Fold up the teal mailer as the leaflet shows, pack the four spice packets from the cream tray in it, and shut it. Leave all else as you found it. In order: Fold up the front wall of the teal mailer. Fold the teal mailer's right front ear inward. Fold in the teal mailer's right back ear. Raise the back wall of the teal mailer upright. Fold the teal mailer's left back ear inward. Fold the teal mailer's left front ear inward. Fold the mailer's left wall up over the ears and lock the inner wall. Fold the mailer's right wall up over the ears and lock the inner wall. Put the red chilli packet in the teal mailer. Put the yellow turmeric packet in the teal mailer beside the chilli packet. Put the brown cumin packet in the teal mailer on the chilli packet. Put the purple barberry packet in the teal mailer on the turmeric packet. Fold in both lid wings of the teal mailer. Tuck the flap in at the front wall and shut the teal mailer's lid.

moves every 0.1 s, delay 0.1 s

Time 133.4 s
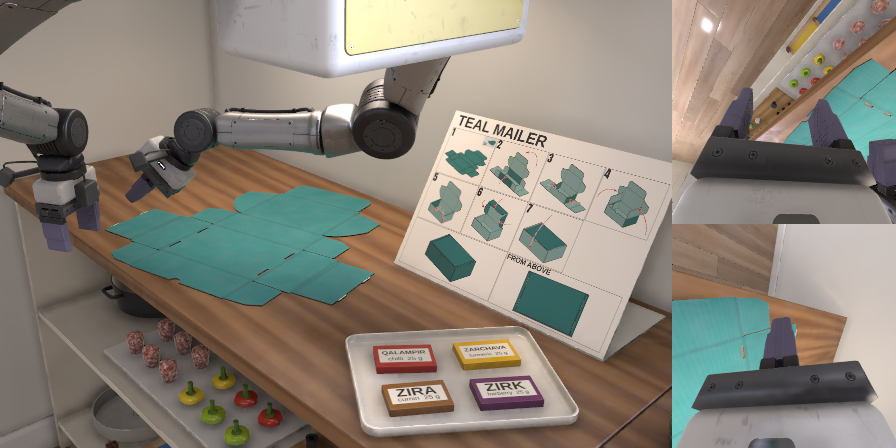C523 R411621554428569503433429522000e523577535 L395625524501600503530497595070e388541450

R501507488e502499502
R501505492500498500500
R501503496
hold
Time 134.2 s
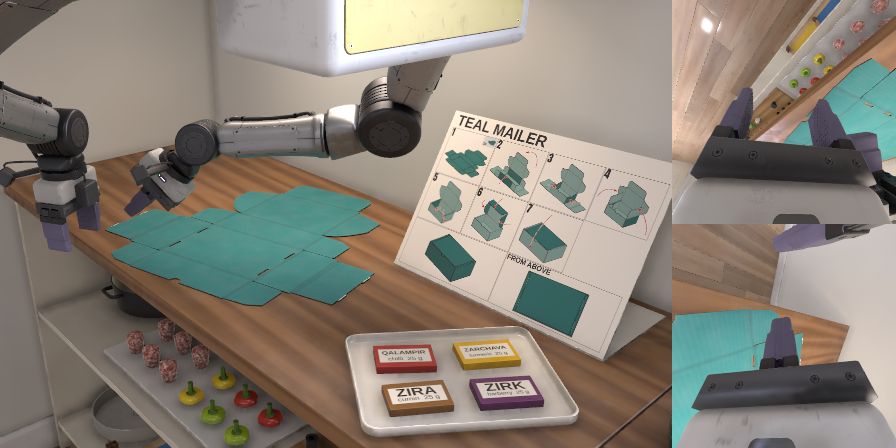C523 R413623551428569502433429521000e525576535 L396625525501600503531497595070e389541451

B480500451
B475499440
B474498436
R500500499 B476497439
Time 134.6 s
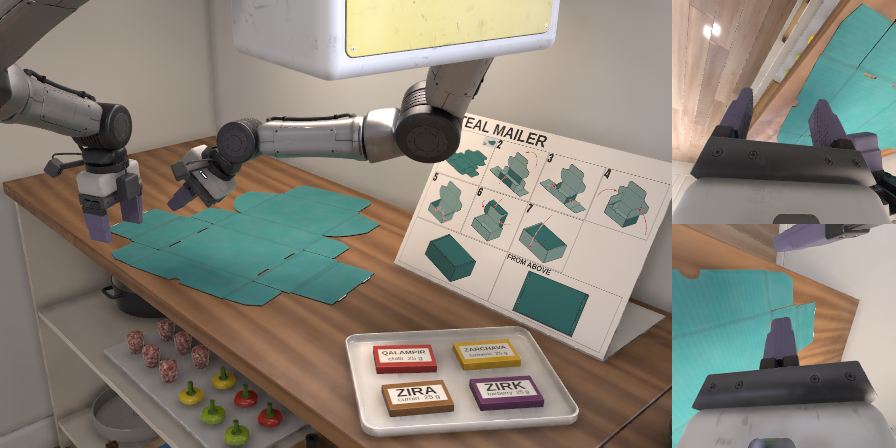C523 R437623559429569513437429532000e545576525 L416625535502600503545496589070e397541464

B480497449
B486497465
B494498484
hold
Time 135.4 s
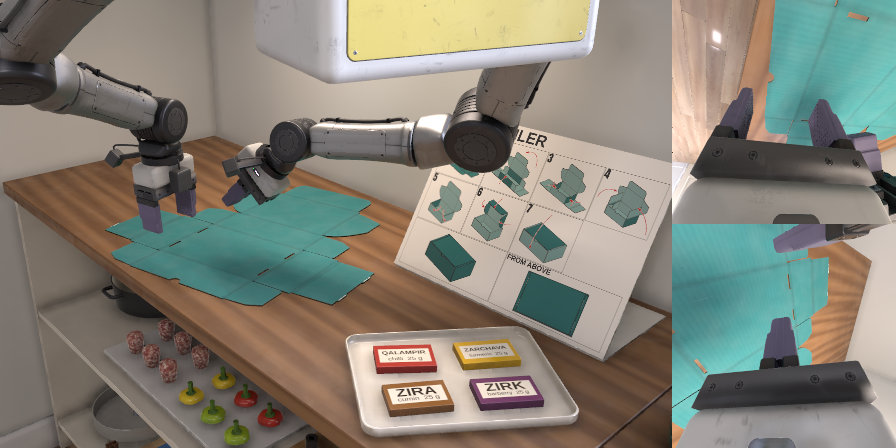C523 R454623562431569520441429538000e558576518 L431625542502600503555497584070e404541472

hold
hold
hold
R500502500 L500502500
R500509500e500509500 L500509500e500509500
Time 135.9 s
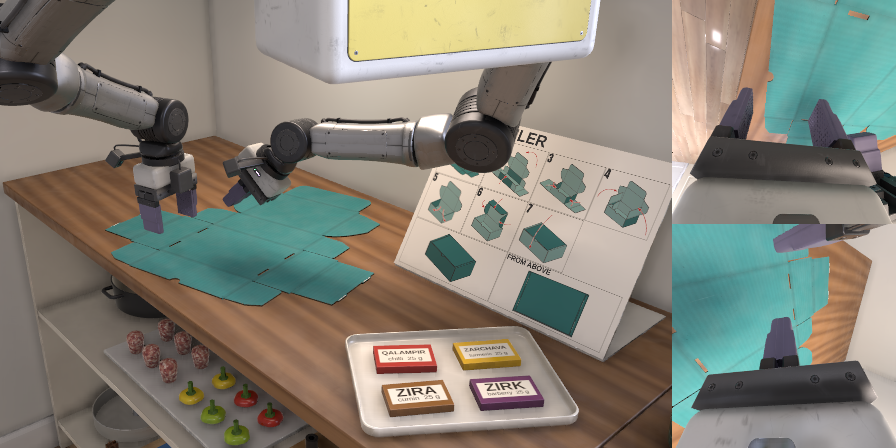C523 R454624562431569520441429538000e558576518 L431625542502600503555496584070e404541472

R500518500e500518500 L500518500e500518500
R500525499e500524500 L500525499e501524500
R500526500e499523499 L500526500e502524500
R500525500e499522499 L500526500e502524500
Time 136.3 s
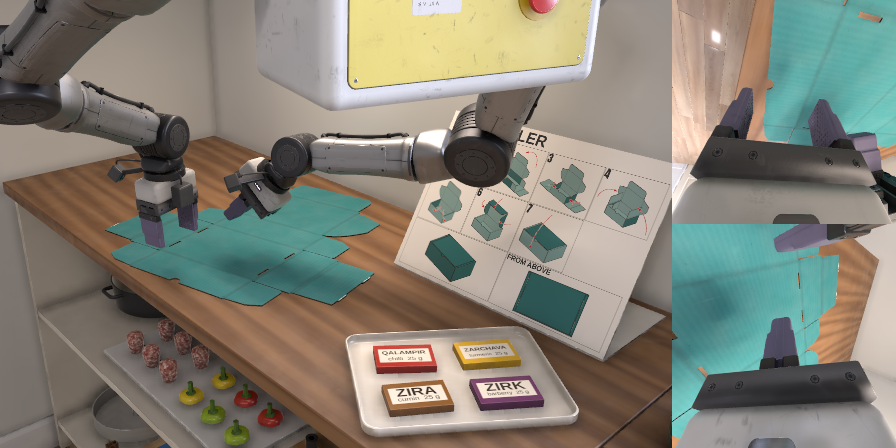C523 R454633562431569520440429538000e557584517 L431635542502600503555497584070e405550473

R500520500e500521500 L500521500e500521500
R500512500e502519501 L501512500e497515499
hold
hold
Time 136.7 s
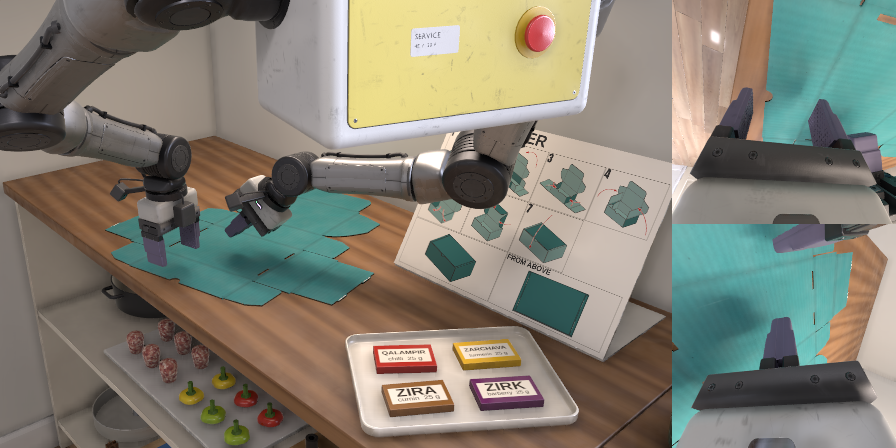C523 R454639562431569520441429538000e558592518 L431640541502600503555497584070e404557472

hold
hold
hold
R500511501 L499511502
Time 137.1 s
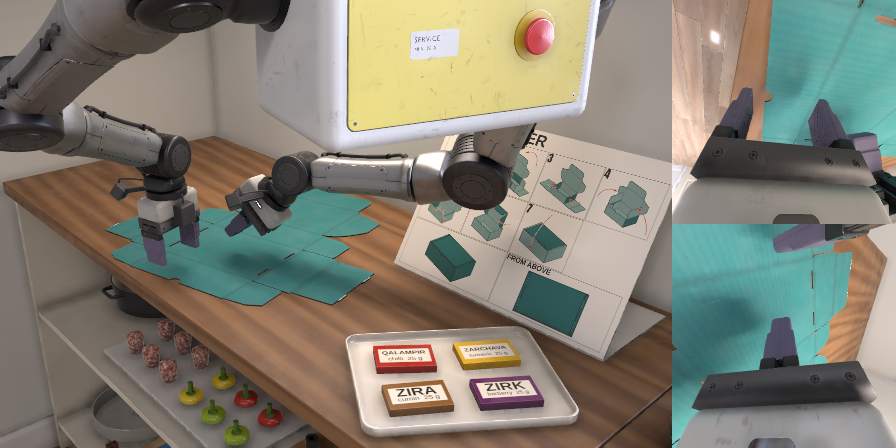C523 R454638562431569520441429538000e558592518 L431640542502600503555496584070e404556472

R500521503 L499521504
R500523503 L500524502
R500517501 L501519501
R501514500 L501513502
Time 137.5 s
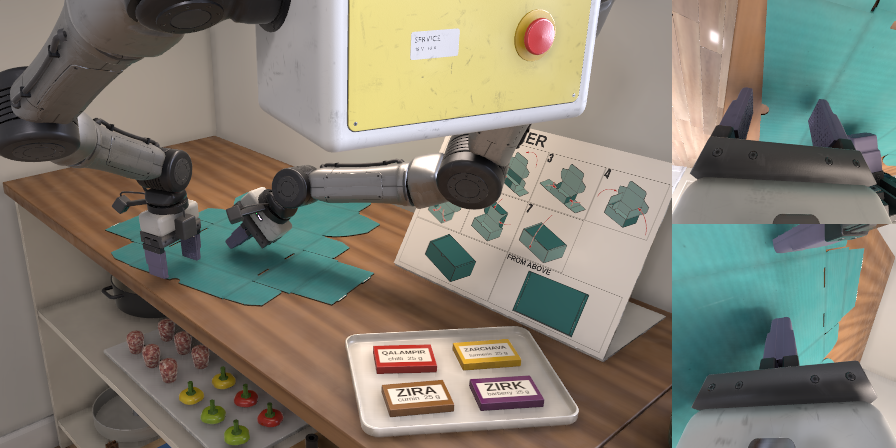C523 R454646563431569520441429538000e555591517 L431648543502600503555497584070e409561474

R503513500 L503507504
R504514501 L505503507
R506518501 L507502509501500499500
R506518501 L508501510502500499500
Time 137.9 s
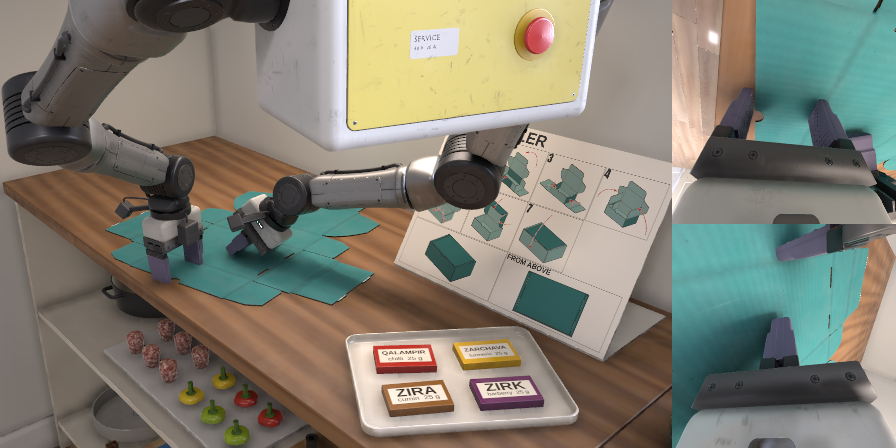C523 R454648563429568521442428537000e555591517 L432650545502600503555496584071e412562476

L508500510503500498500
L508496511
L508492510
L508488510
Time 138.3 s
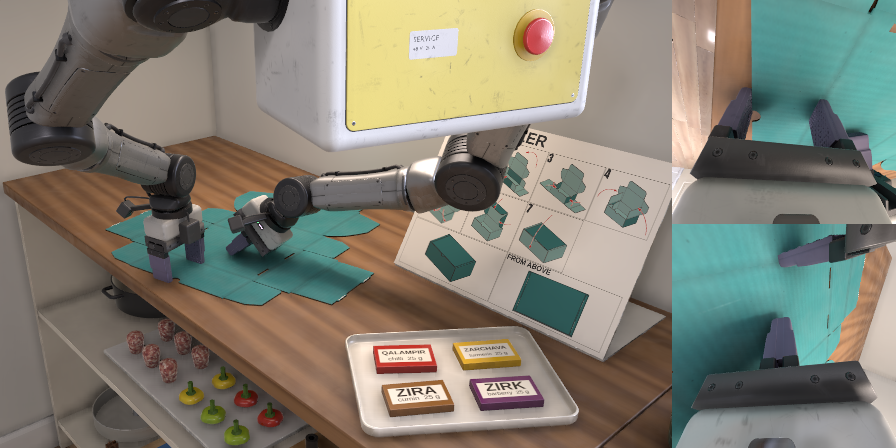C523 R453648563429567522442427536000e555591517 L432649546502600504554496584072e412562476

L509486508
L509486508
L509485508
L510486509
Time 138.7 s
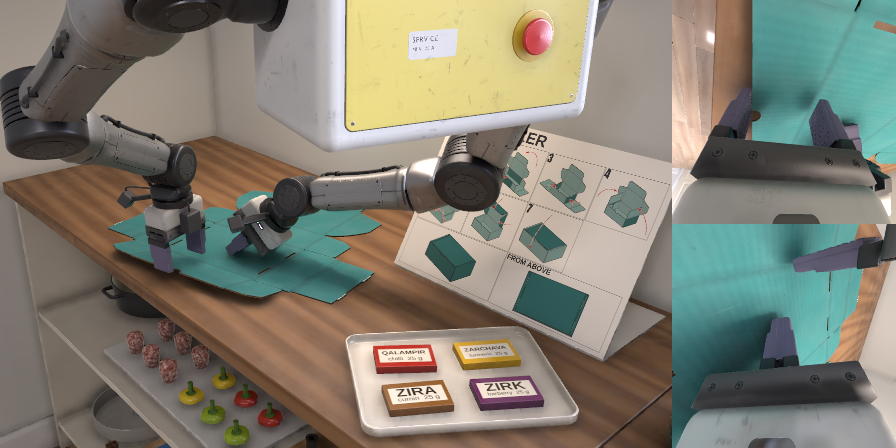C523 R453648563429567522442427536000e555591517 L433644547502600504555495584072e410559476

L509488509503500498500
L506493504506500496500
L502498498510500493500
L498504492512500491500
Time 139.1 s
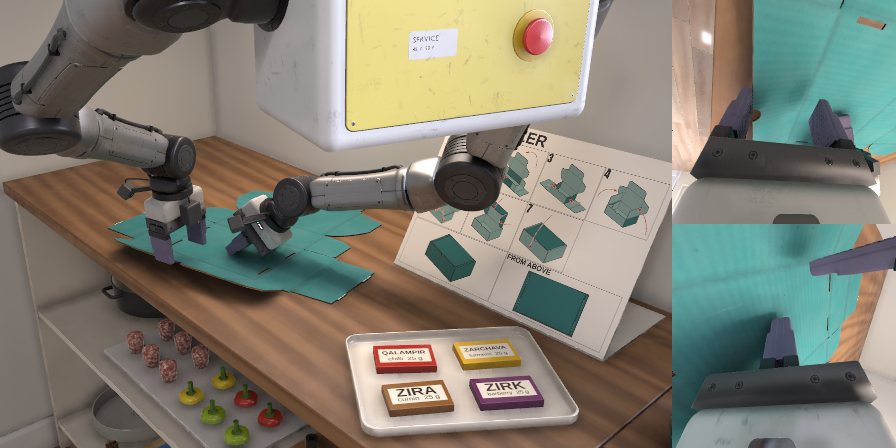C523 R453648563429567522442427537000e555591517 L433642547506599511555488583070e407559473

L494507488512500491500
L493510488511500492500
L497510494511499493500e491505481
L504507502508500495500e499505494
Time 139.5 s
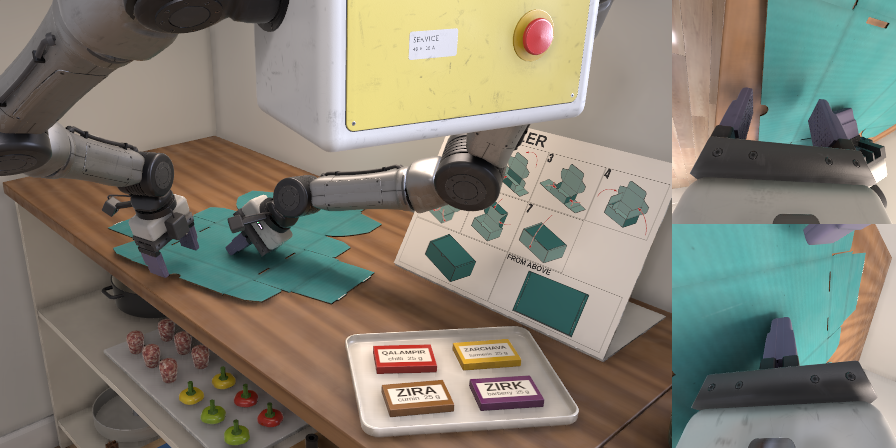C523 R453648563429567522442427537000e555591517 L431645543517595527552468579070e401562463

L506502507504500497500
L507496509502500498500
L505492506502500498500
L504488505503500498500
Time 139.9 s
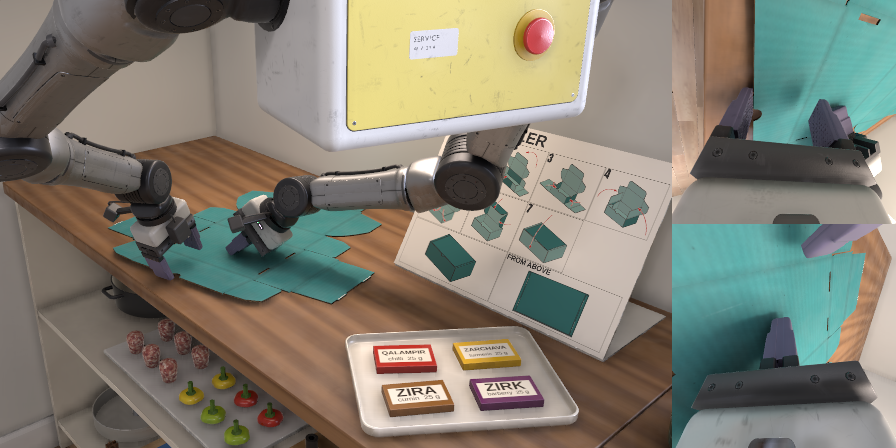C523 R453648563429567522442427536000e555591517 L432645545520593531551463578071e402562463

L505486506504500498500
L506486508504500498500
L508486510504500498500
L509489512503500498500
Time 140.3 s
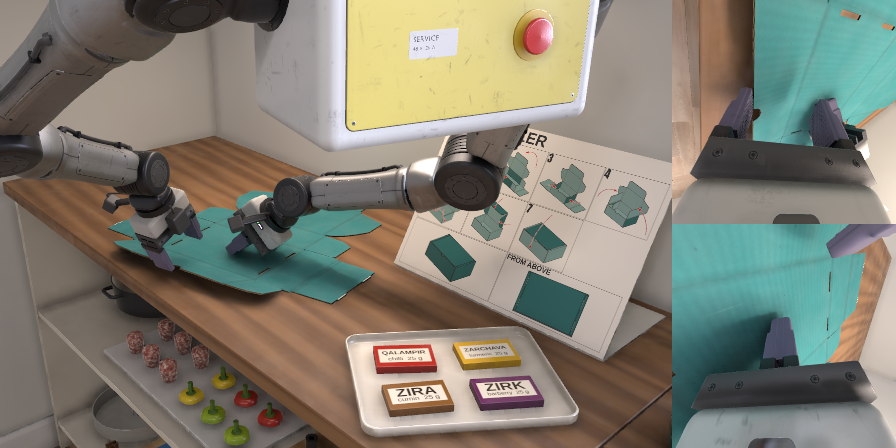C523 R453648563429567522442427536000e555591517 L433640546522592534550460577071e400561462

L509492513
L509499511501500499500
L506504507500500500500
L505507505
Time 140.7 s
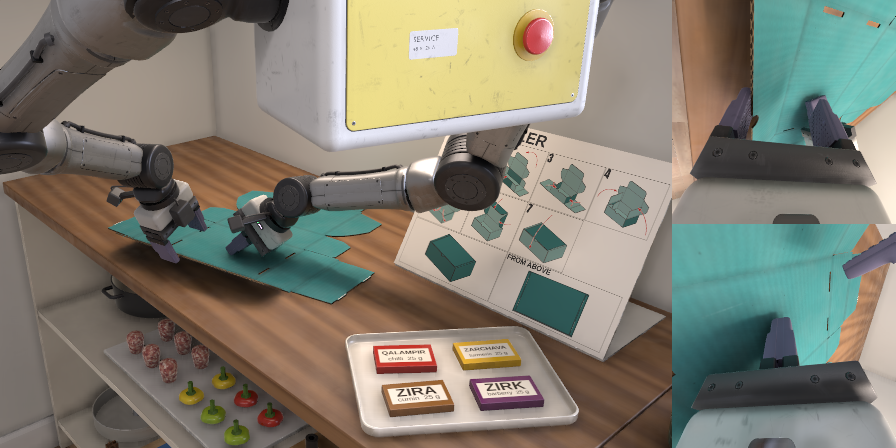C523 R453648563429567522442427536000e555591517 L435639549522591534550459577071e401561464

L504506504500500500500
L504504503
hold
hold
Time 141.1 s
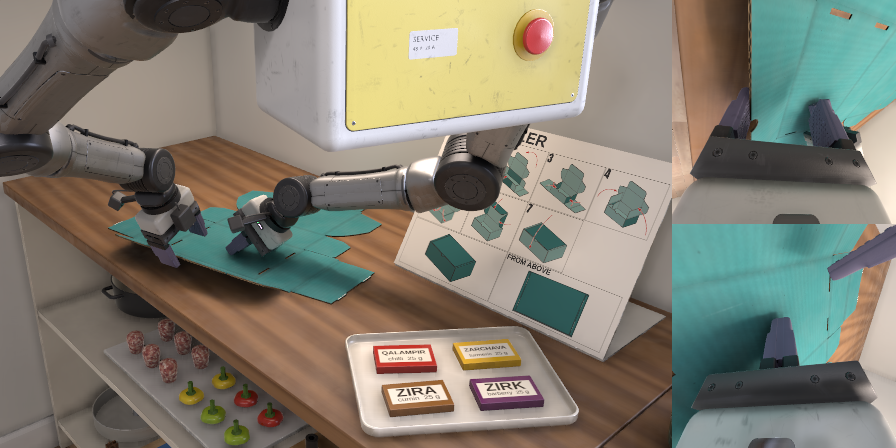C523 R453648563429567522442427536000e555591517 L435641549522592533550460577071e403562465

hold
L504499503501500499460
L504499503501500499460
L504499503501500500460
hold
L504500503500500499460
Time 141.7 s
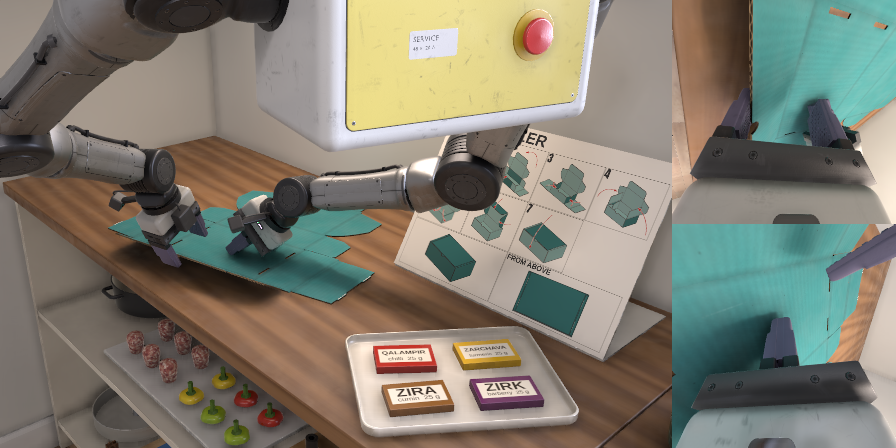C523 R453648563429567522442427536000e555591517 L435641549522592534550460577059e402562465

L504500503500500499460
L503500503501500500460
L503500502501500500463
L503500502
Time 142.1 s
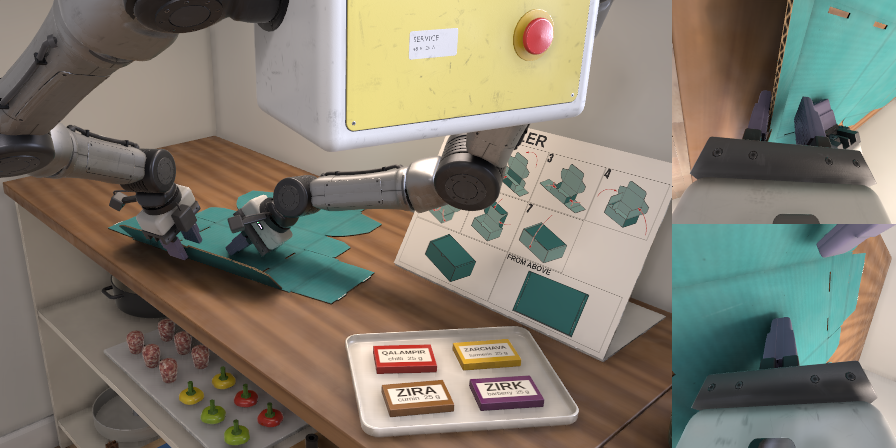C523 R453648563429567522442427536000e555591517 L435641550522591534550459577023e403562465

hold
hold
hold
hold
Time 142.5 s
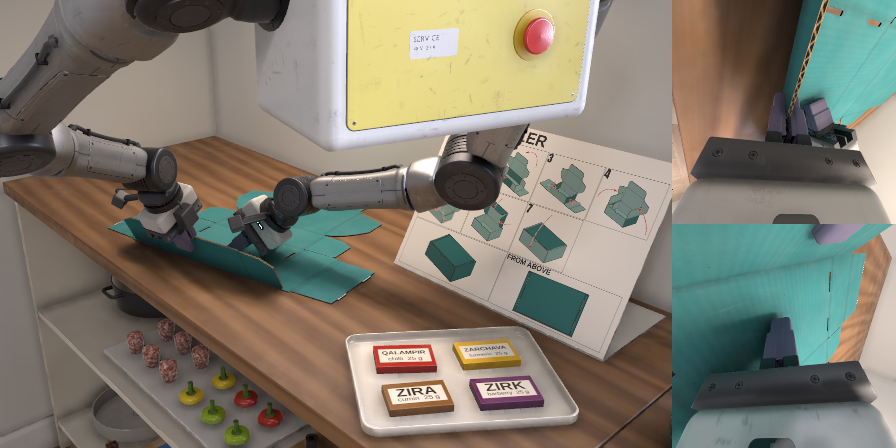C523 R453648563429567522442427537000e555591517 L436640551523591535550458576003e403562465

hold
R505512500
R503506500
R502503500
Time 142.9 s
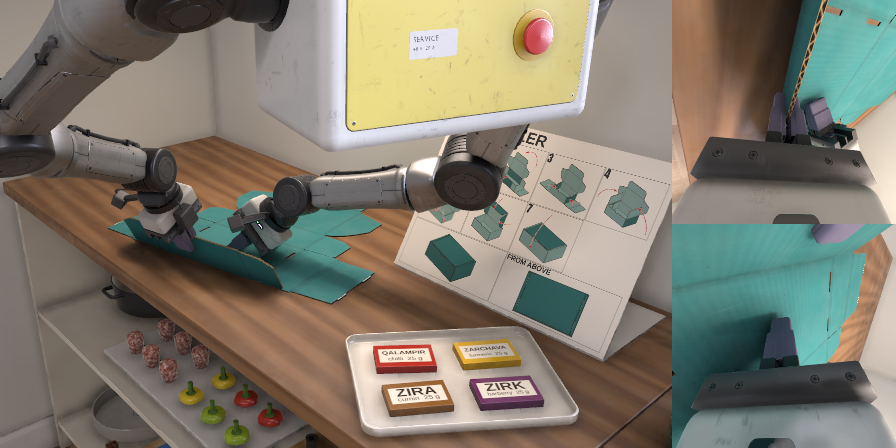C523 R453648564430568521441428537000e555591517 L436640551523591536550458575003e402562465

R501499500 L500502498497499501500
R501493499 L501502499495499503500
R501487499 L501502500491499505500
R500477500e508499505 L502501502488500507500
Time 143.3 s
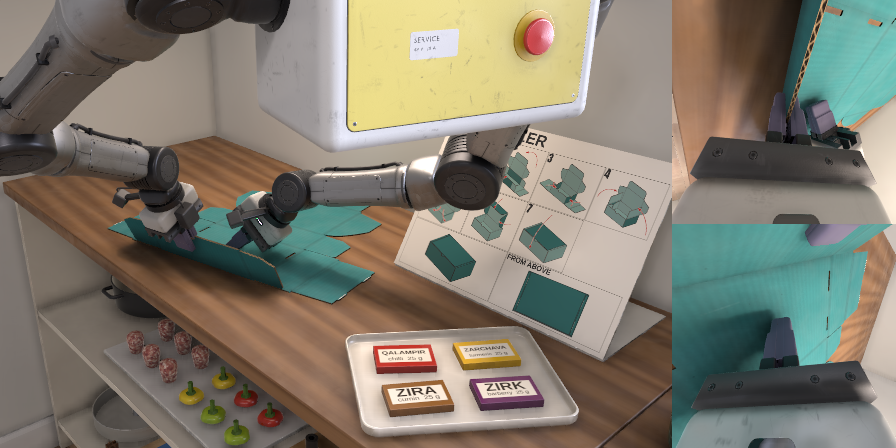C523 R454645563431569521441429538000e555591517 L436640551520593531551463578002e403561467

R500473500e509498506 L502501503485500509500
R500480500 L503501503484499510500
L503501503484499510500
L503502503485500509500
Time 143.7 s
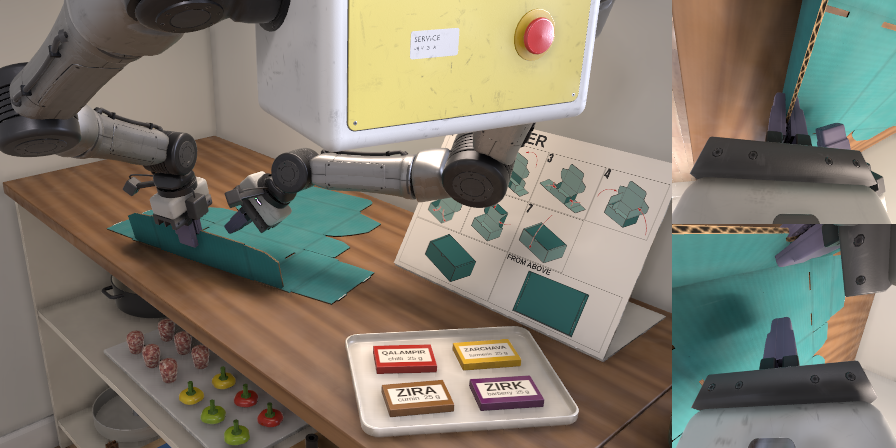C523 R454637564431569521441429538000e558591518 L437639553507599513554486583002e410558477

L503502502487500508500
L502502501491500505500
hold
hold
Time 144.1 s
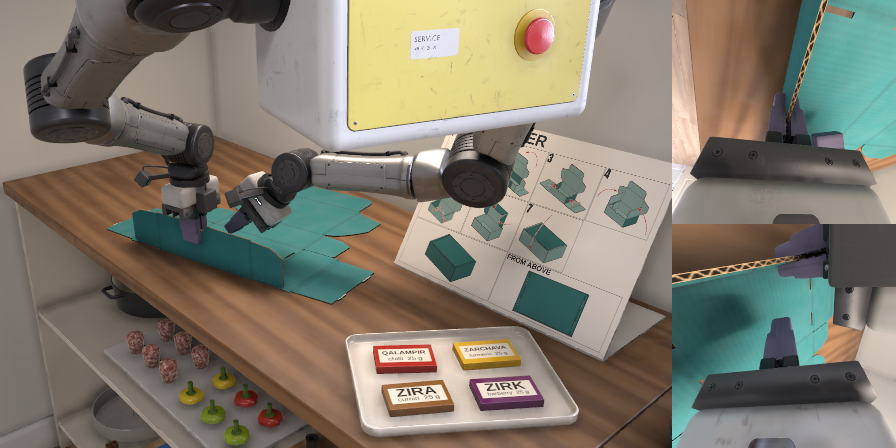C523 R454637563431569521441429538000e558591518 L438639554500600501555499584002e416557484

hold
hold
Re503496508
Re505492515
Re506489519
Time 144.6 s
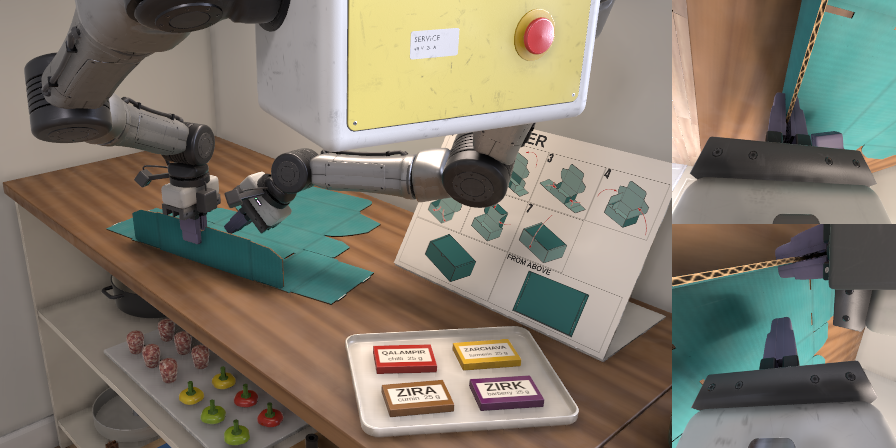C523 R453637563431569520440429538000e559589521 L438639554500600501555499583002e416557483

R500500500e505488519
R503499494e509493513 L498503497
R513496474499502500500e522507495 L494503492
R521494453499503500500e533519476 L489503487499502500500
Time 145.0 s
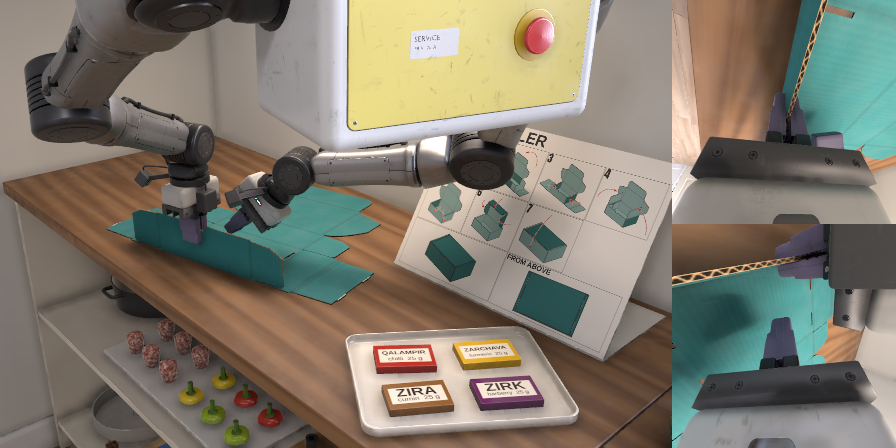C523 R454637562431569521441429538000e564588525 L437639554500600501555499583002e415557483

R523492439500504500500e534524463 L485503481499503500500
R519491437500504500500 L482503479498504500500
R515490435500504500500 L479503478498504500500
R512491432500505500500e516520448 L479503477498504500500
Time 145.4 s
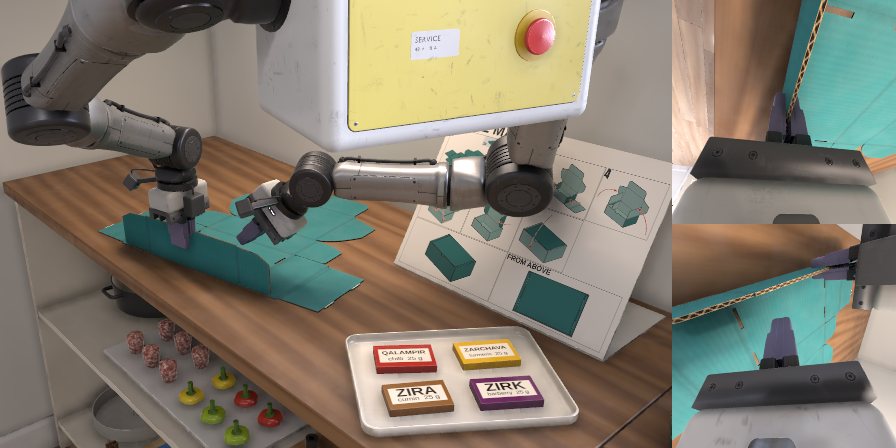C523 R464633538432569524443430542000e576597509 L431639547500600501559499581002e407556476

R509492429500505500500e511517444 L478503476498504500500
R503495429500505500500e503515441 L478503476499504500500
R488502431500505501500e487512440 L478503476499504500500
R472511434500505501500e471508442 L478503476498504500500
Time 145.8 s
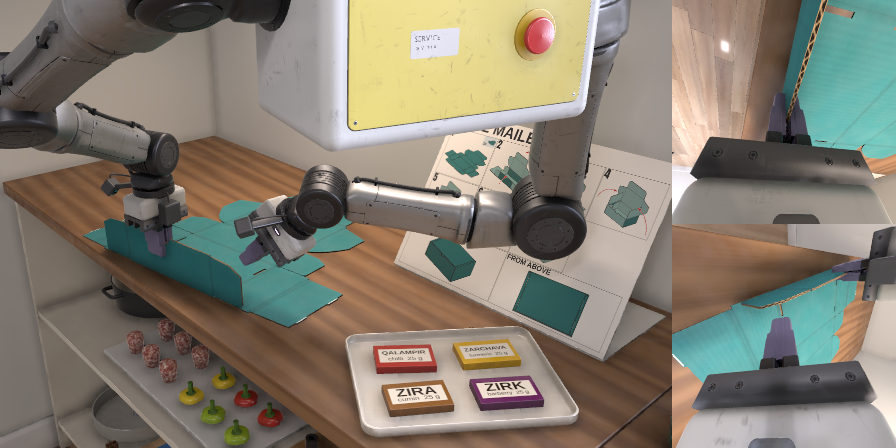C523 R467630510434569529446429546000e577603485 L423639539501600502563498577002e400554468

R456521439500505500500e456503447 L479503477498505501500
R449524452500504500500e447498458 L482503480498504500500
R449520482500503500500e447494482 L484503483498503500500
R462514511500502500500e459493504 L488503487498502500500
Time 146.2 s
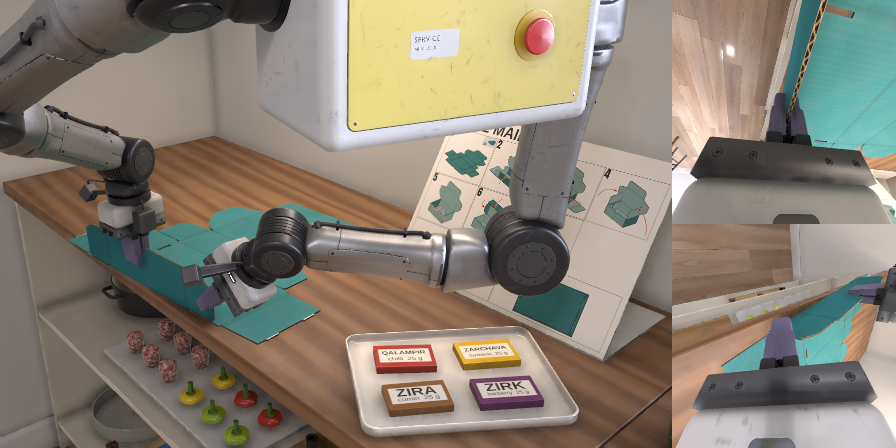C523 R449638487436569533449429549000e557603468 L415639531500600502568498573002e394553461

R493513526e490498515 L494503493
R518514528e515503518
R522510535e518503525 L502503497498500500500
R508504544e504500531
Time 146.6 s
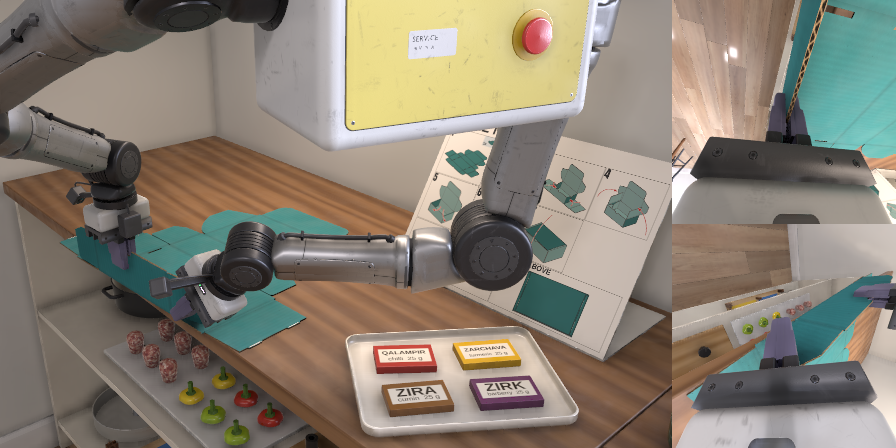C523 R446644497436569534450429550000e557603475 L413639529500600501569499573002e393552460

R492503548e490496533
R482504544e479492531
R473503535e469489526
R468501523e465487522
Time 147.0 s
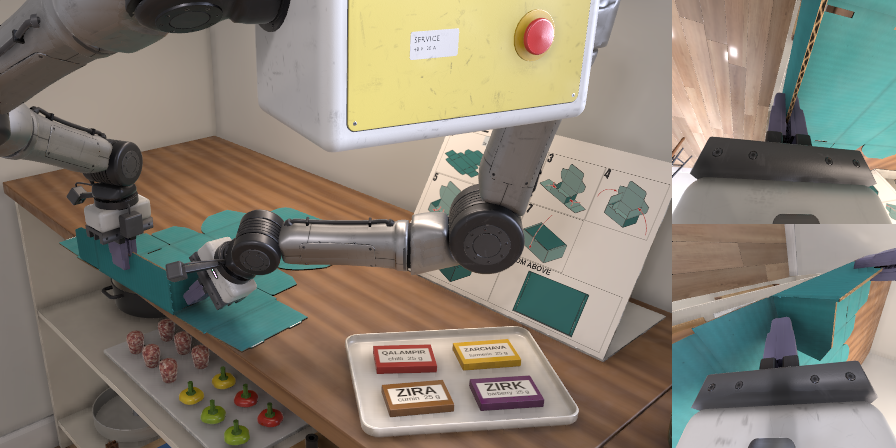C523 R442645515436569534450429550000e550600488 L413639528500600501568499573002e393552460

R469499508e468488514
R483499497e483493507
R512500493e513504502
R535501489e536512497
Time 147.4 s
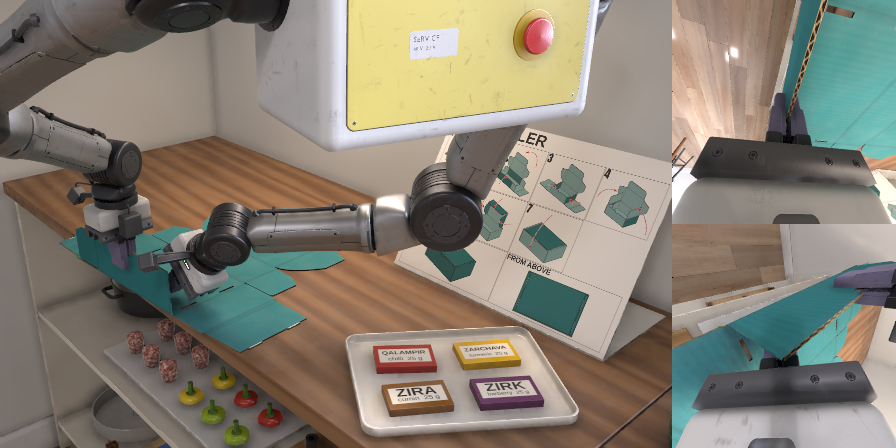C523 R433645518436569534450429550000e544598492 L412639528500600501570499572002e393552460

R540499475e541514485
R528496465e530511478
R513497474
hold
